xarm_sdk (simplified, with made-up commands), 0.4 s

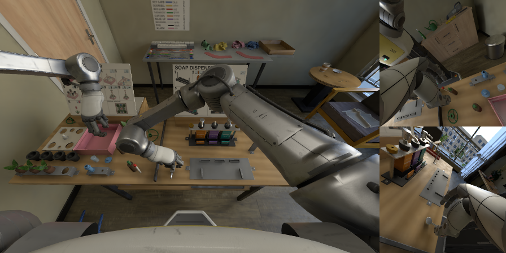R 378 102 116, 0 0 -100, -10 -99 0, 59, tips 12 13 134, 25 89 135, 7 88 135, -11 44 71. L 463 371 272, 0 -1 -100, 98 20 0, 41, tips 14 -22 134, 26 -79 136, 6 -79 135, -11 -43 71. Base. Head 0 50. Camera 128 11 684, 64 0 -77, 0 -100 1
right.set_servo_cartesian([377.8, 101.9, 115.8, 179.8, -0.2, -6.0])
right.set_gripper_position(486)
right.move_thumb(12.4, 13.0, 133.7)
right.move_index(25.4, 88.7, 135.2)
right.move_middle(6.6, 88.4, 135.1)
right.move_ring(-10.8, 43.6, 71.4)
left.set_servo_cartesian([462.8, 371.3, 272.0, -179.8, 0.3, 101.8])
left.set_gripper_position(337)
left.move_thumb(13.9, -22.0, 133.8)
left.move_index(25.9, -79.3, 135.6)
left.move_middle(6.4, -79.4, 135.4)
left.move_ring(-10.9, -43.3, 71.3)
base.move(0.0, 0.0, 0.0)
head.move(0.1, 50.1)

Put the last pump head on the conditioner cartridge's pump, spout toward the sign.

right.set_servo_cartesian([380.1, 99.3, 115.1, 180.1, 0.0, -6.0])
right.set_gripper_position(488)
right.move_thumb(12.3, 13.1, 133.7)
right.move_index(25.4, 88.8, 135.0)
right.move_middle(6.6, 88.4, 134.9)
right.move_ring(-10.8, 43.7, 70.9)
left.set_servo_cartesian([465.6, 368.3, 271.8, -179.8, 0.1, 101.7])
left.set_gripper_position(340)
left.move_thumb(13.9, -21.4, 133.8)
left.move_ring(-10.9, -43.3, 71.4)
base.move(1.0, -1.3, 0.0)
head.move(0.1, 50.0)
